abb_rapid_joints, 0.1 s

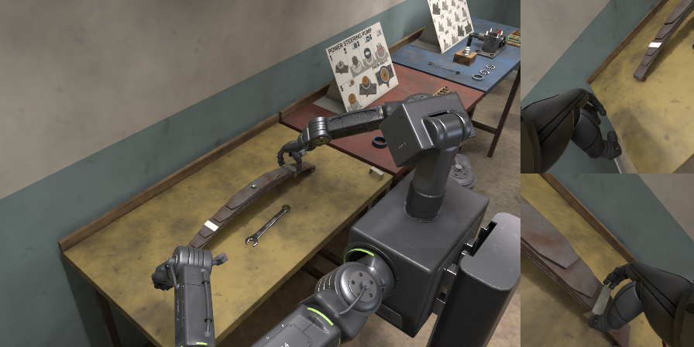R joints 97 55 -115 92 63 -43 52, 606 -295 79, 0 0 -100, 100 3 0, 55, tips 13 5 104, 20 72 106, 6 72 105, -9 36 47, -18 35 43. L joints 121 92 -120 131 67 -61 40, 430 334 162, 0 0 -100, -100 10 0, 18, tips 14 -18 91, 14 -61 92, 6 -36 62, -8 -34 55, -18 -33 50. Torso joints 740. Base. Camera -175 727 1038, 53 -59 -61, -74 -67 1
T_ROB_R: MoveAbsJ [97.2,55.1,-115.3,92.5,63.2,-42.6,51.7], vmax, fine, tool0;
T_ROB_R: g_MoveTo 54.8;
T_ROB_R: Set_thumb [13.4,4.7,104.5];
T_ROB_R: Set_index [20.0,72.3,105.5];
T_ROB_R: Set_middle [5.6,72.0,105.3];
T_ROB_R: Set_ring [-8.9,36.2,47.4];
T_ROB_R: Set_little [-18.4,35.1,43.2];
T_ROB_L: MoveAbsJ [120.6,92.3,-120.1,131.4,66.8,-60.9,39.6], vmax, fine, tool0;
T_ROB_L: g_MoveTo 17.9;
T_ROB_L: Set_thumb [13.7,-18.3,90.9];
T_ROB_L: Set_index [13.7,-61.1,91.6];
T_ROB_L: Set_middle [5.6,-36.3,62.1];
T_ROB_L: Set_ring [-7.9,-33.6,55.1];
T_ROB_L: Set_little [-17.9,-33.0,50.1];
Set_torso [739.6];
Set_base [0.0,0.0,0.0];

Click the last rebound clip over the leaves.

T_ROB_R: MoveAbsJ [100.9,55.7,-116.1,93.6,66.3,-44.5,50.0], vmax, fine, tool0;
T_ROB_R: g_MoveTo 68.0;
T_ROB_R: Set_thumb [13.4,-1.9,104.4];
T_ROB_R: Set_index [20.0,79.1,105.5];
T_ROB_R: Set_middle [5.5,78.9,105.2];
T_ROB_R: Set_ring [-8.9,35.0,51.1];
T_ROB_R: Set_little [-18.3,33.9,46.3];
T_ROB_L: g_MoveTo 17.8;
T_ROB_L: Set_thumb [13.6,-18.3,90.9];
T_ROB_L: Set_index [13.2,-61.0,91.5];
T_ROB_L: Set_middle [5.6,-36.4,61.7];
T_ROB_L: Set_little [-17.7,-33.0,50.1];
Set_base [0.1,-0.1,0.0];
